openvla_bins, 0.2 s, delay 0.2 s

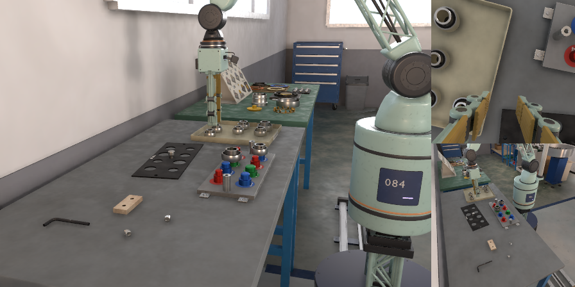R -4 -95 1412, 2 96 26, -22 26 -94, 49. Base. Camera 1218, -1 -96 -29

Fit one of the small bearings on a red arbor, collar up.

123 130 153 128 128 128 71 128 128 128
